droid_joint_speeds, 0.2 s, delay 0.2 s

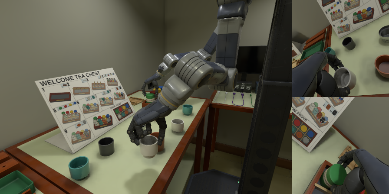R joints 0 36 -70 72 0 -66 66, 489 85 92, 2 3 -100, 99 13 3, 51, tips 15 13 124, 23 80 125, 6 79 124, -10 43 56, -22 42 51. L joints 79 8 1 91 32 -81 -62, 247 547 105, 0 0 -100, -95 -32 0, 47, tips 15 -15 124, 24 -78 125, 6 -78 125, -10 -42 56, -22 -42 51. Torso joints 745. Base. Camera 48 896 368, 48 -82 -30, -87 -50 -3

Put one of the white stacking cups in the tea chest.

[0.03, 0.03, 0.03, 0.12, 0.04, -0.12, -0.06, 0.37, 0.000, 0.012, 0.005, 0.001, -0.022, 0.000, 0.000, -0.009, 0.005, 0.000, -0.003, 0.020, 0.001, -0.003, 0.010, -0.24, -0.38, -0.16, 0.39, 0.06, -0.16, -0.25, 0.66, 0.000, 0.000, 0.000, 0.000, 0.000, 0.000, 0.000, 0.000, 0.000, 0.000, 0.000, 0.000, 0.000, 0.000, 0.000, 0.000, 0.000, 0.000, 0.00]
